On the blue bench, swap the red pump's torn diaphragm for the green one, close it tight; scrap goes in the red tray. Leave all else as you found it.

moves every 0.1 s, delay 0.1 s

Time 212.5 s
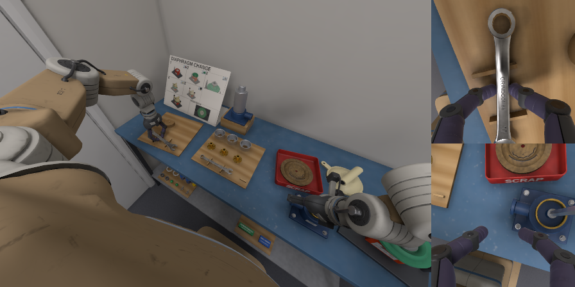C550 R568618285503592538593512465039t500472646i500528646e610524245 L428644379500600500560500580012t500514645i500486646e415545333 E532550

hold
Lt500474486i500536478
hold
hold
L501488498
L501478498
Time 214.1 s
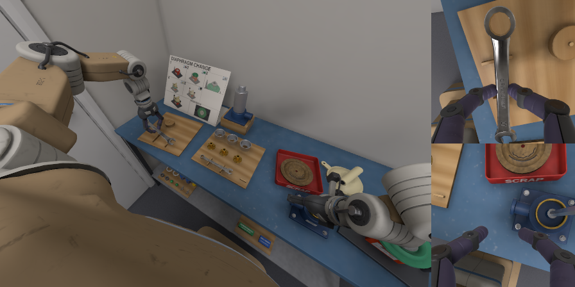C550 R568618285503592538593512465039t500472646i500528646e610524245 L428628379500600500560500580011t500513645i500486645e411536332 E532550

L515493489
L523491483
L527490479
L529489478
L528490480
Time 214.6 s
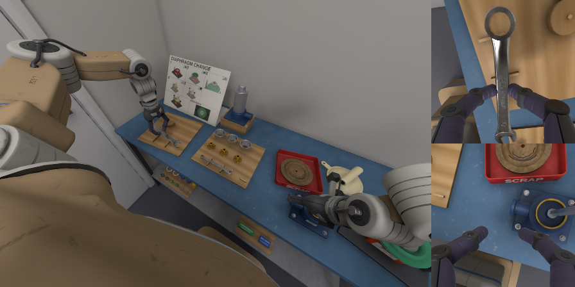C550 R568618285503592538593512465039t500472646i500528646e610524245 L439625371500600501560499580011t500513645i500486645e409535331 E532550

L522492484499500500500
L516493488
L509495493
hold
hold
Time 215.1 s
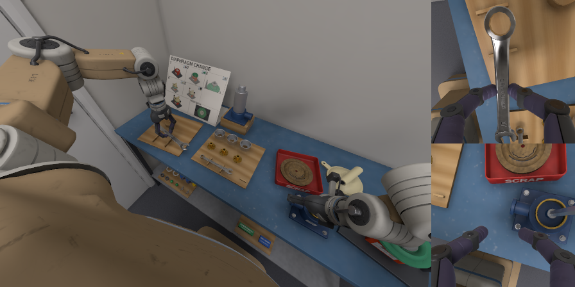C550 R568618285503592538593512465039t500472646i500528646e610524245 L447623367500600500560500580010t500513645i500486645e411534332 E532550

hold
B500498500
B499491498
B498481497
B497471495
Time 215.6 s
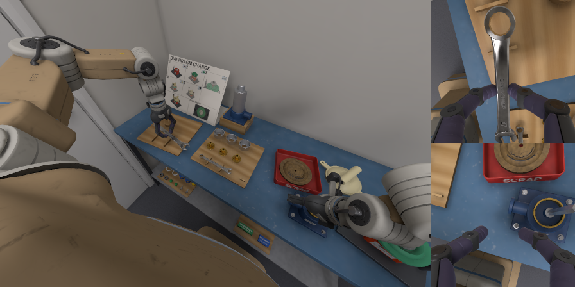C550 R569618285503592538593512465039t500472646i500528646e611524244 L447623366500600500560500580010t500513645i500486645e412534331 E532550

B496462494
B495453492
B494446491
B493440489
B493434488
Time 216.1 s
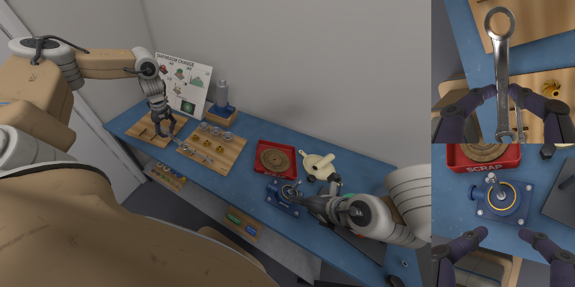C550 R569618285503592538593512465039t500472646i500528646e608524247 L447623366500600500560500580010t500513645i500486645e408534333 E532550

B493430488
B492428488
B492429488
B492430488
B492432488
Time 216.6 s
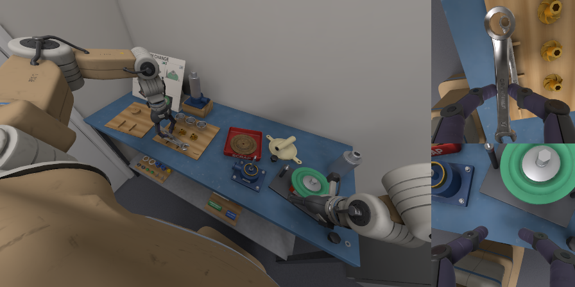C550 R568618285502592538593512465039t500472646i500528646e610524245 L446623367500600500560500580010t500513645i500486645e411534332 E532550

B493436489
B494443490
B494450491
B495458493
B497467495
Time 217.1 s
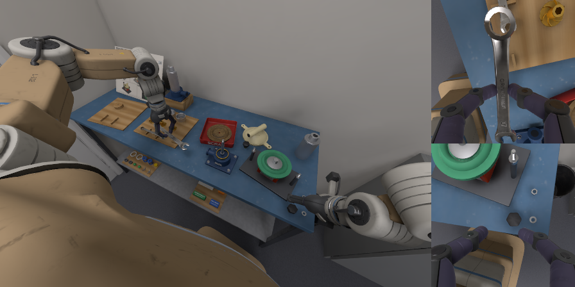C550 R568618285502592538593512465039t500472646i500528646e607524247 L446623367500600500560500580010t500513645i500486645e408534333 E532550

B498477496
B499487498
hold
hold
hold
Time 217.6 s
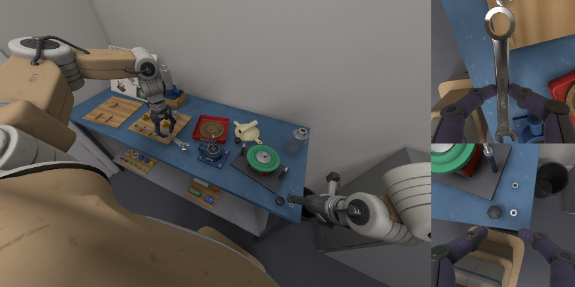C550 R568618285502592538593512465039t500472646i500528646e610524245 L446623367500600500560500580010t500513645i500486645e411534332 E532550

Lt500476487i500537477
hold
hold
hold
hold
R498505506503496499500t500503499i500496499 L504491496500495500500
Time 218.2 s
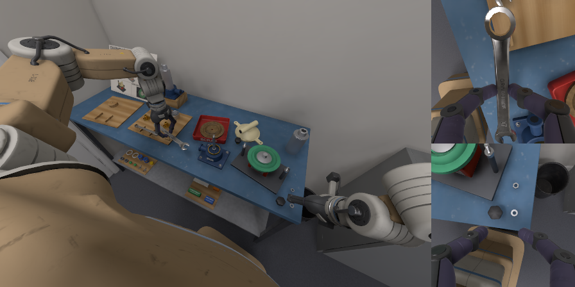C550 R568618285502592538593512465039t500472646i500528646e610524245 L446623367500600500560500580011t500513645i500486645e411534332 E532550

R496512514506492497500t500511497i500485496 L510484491501490499500e502490500
R495517519507490496500t500504500i500496500 L523486483501485499500e506486502
R494518520508489496500t500503500i500496500 L535494474501482499500e513489505
R494520521509489496500t500514495i500480493 L542498468500480499500
R495517522509489495500t500503501i500498502 L544497468500479498500
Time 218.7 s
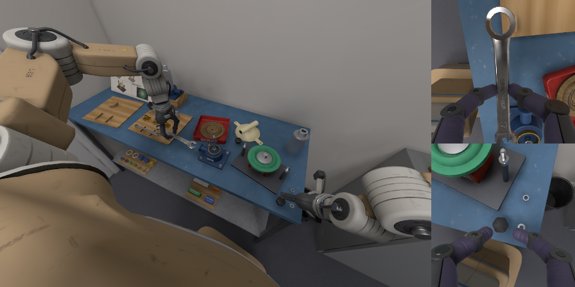C550 R566624293502589546597510479026t500478645i500520645e609532247 L455619361501600501544498590011t500513645i500486645e413530333 E532550

R494517521509489495500t500500502i500502503 L544498468500479498500e528495510
R494518521509489495500t500502501i500497500 L544499467500479498500e533493510
R495516519509491495500t500501501i500501501 L545498467500479498500e537495509
R496513515507493496500t500508497i500487495 L544498467500479497500
R497507508505495497500t500499501i500502501 L545498467500478497500
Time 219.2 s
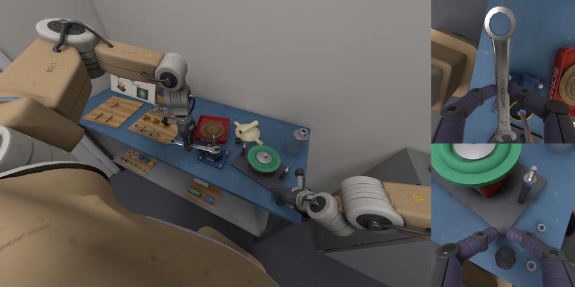C550 R563635306500580559600501499009t500486645i500512645e606544249 L480619343503600504504496600011t500513645i500486645e432528338 E532550

Rt500497501i500505502 L544498467500478497500
L545498467500478497500e549496500
R500498499t500498501 L544498467500479497500e550491496
L544497468499479497500
R500499499 L544498468499479497500
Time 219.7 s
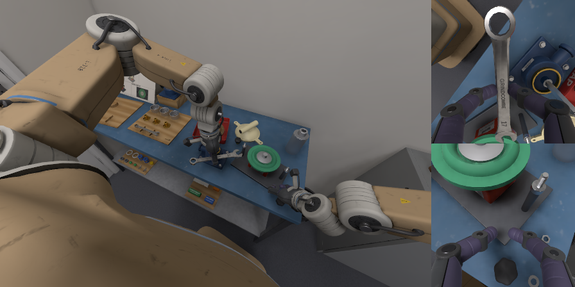C550 R562636307499579562600499502014t500484646i500515646e606545249 L501619328505600506470496595011t500513645i500486645e452527338 E532550

L544498467499478497500
L544499467500479497500e550499481
L541499470500480497500e546495478
L535500474500482497500e538500479
L523505482500485497500e524507487
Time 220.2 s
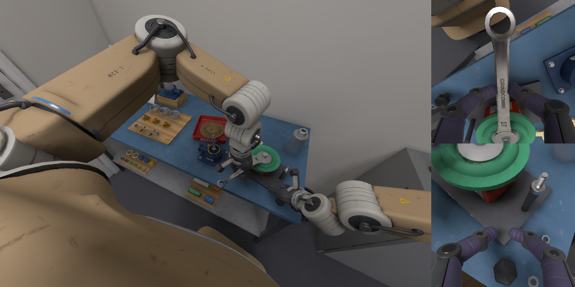C550 R562636308499579562600500502014t500484646i500515646e606545249 L525619311507599507434499575011t500513645i500486645e481527328 E532550

L510510492500490498500e511512495
L502508498499495498500e503507498
L499503499500498499500e500502500
Le499501501
hold
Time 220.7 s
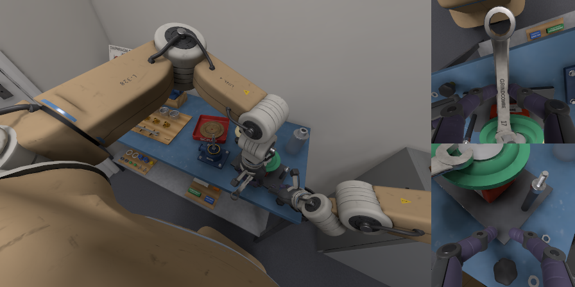C550 R562636307499579562600500502014t500484646i500515646e606545249 L530622307508599508425501566011t500513645i500486645e484529326 E532550

hold
hold
hold
R498499499 L499498500
L499499500
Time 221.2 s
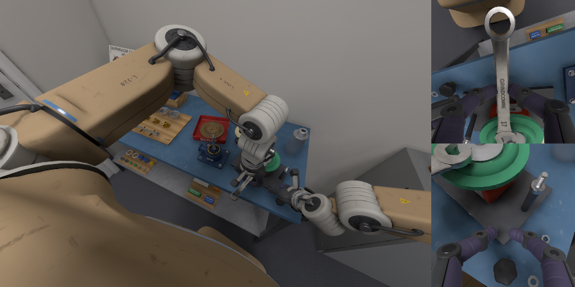C550 R562636308499579562600500502014t500484646i500515646e606545250 L530623308508599508425501566011t500513645i500486645e484529326 E532550

R498498500 L499499500
hold
hold
hold
R500506503 L504498501500498500500
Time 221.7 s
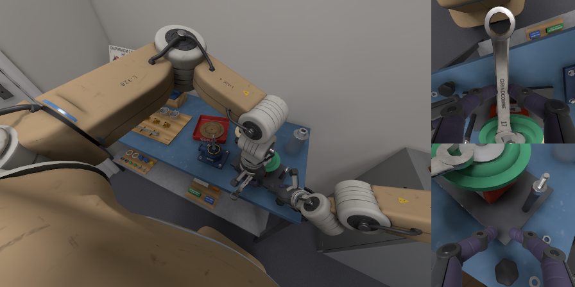C550 R562636308499579562600500502014t500484646i500515646e605545250 L530623308508599508425501566011t500513645i500486645e483529326 E532550

R500513507 L508498503500495500500
R499516508 L510498505500495500500
R499514506500501501500 L508498505501496500500
R499511503 L506498506
R500507500500500500500 L504499506
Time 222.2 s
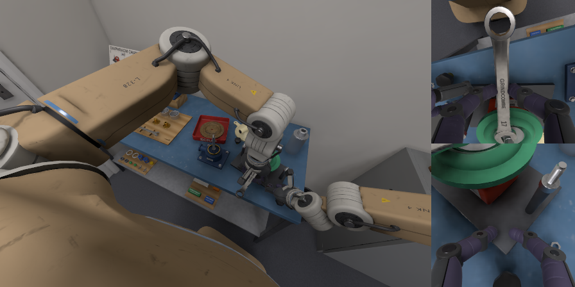C550 R562644311499579562600500501014t500484646i500515646e603551251 L534623311507599509421500561011t500513645i500486645e486530324 E532550

R499506499 L503499507500500499500
R500508499 L502499507
L502498508
Ri500499500 L502498508
Rt500505499i500492498
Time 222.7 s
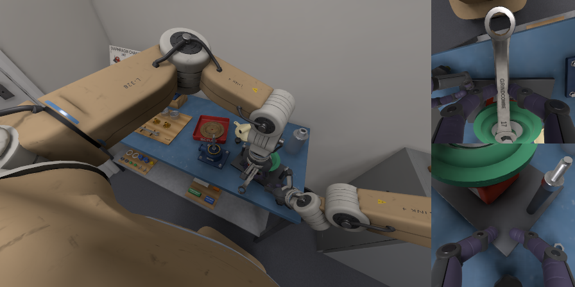C550 R562644312499578563600501501014t500485645i500516646e603551251 L536623315508599509421501561011t500513645i500486645e486530326 E532550

R500508498t500510496i500485494
Rt500515494i500478490 L500498500
Rt500496502i500506503
Rt500491504 L499498500500501500500
Rt500490505 L495499503500506500500
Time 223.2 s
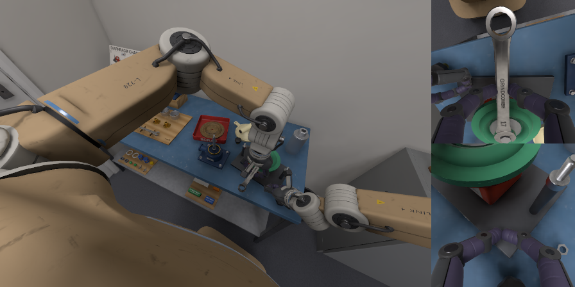C550 R561644312498578562600501501000t500491643i500507643e603552251 L536623316508599509421501561011t500513645i500486645e486530325 E532550

Rt500490505i500508503 L490499507500512500500
Rt500490505i500509503 L488498510500516500500
Rt500489505i500509504 L487498511500516500500
Rt500489505i500509504 L488498512501516500500
Rt500488505i500510504 L489499512501516500500
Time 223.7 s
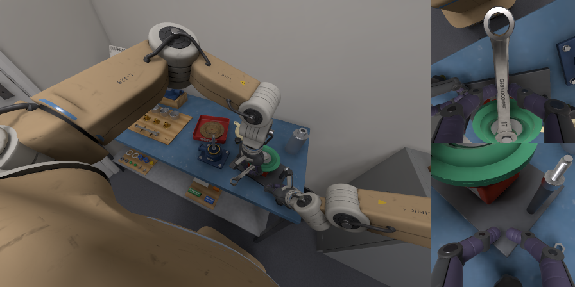C550 R562644312498578563600501501006t500488645i500511645e603552251 L531623321510599507439501579011t500513645i500486645e479529330 E532550

Rt500487505 L491499511500513500500
Ri500511503 L493498509500510500500
Rt500486504i500512503 L494498508500509500500e494494502
Rt500485504 L494499508500508500500
Ri500511504 L494499509501508500500
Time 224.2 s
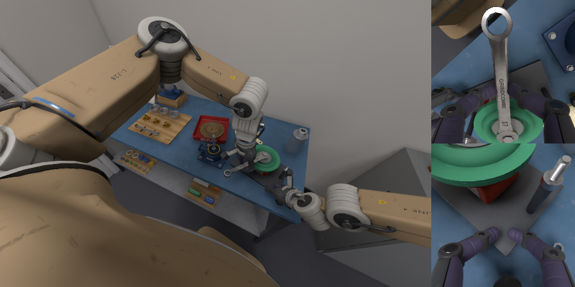C550 R562644312499578563600501501010t500487645i500513646e603551251 L529623324511599504455501589011t500513644i500486645e475528332 E532550

Rt500485505i500511504 L494498509501508500500
Rt500485505 L494498509501508500500
Ri500511504 L495498510500508501500
Ri500511504 L496499507500505501500
Rt500485504 L497499504501502500500t500477488i500538476
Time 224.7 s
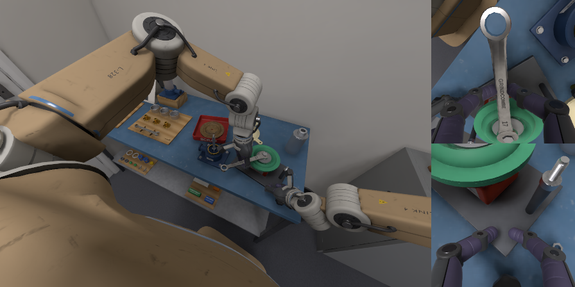C550 R562644312499578563600501501013t500485646i500515646e603551251 L527623328511599502468501595010t500512644i500485646e472526333 E532550

hold
hold
L498498500500497500500
L499498498500495500500
Rt500487504 L500499496501494500500
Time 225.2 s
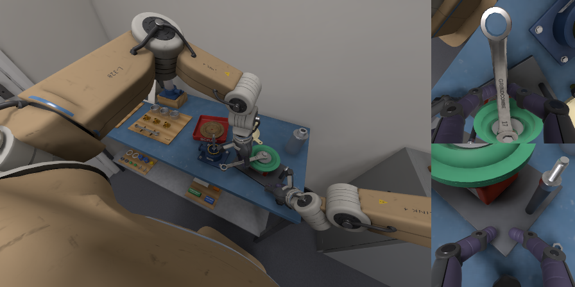C550 R562644312499578563600501501015t500484646i500515646e603551251 L527623328512599503465501594011t500513645i500485646e472527333 E532550

L500499495501494500500
Rt500488503i500511503 L498499494
L494498494
Rt500489503 L492498494
R499507498i500511504 L492498494
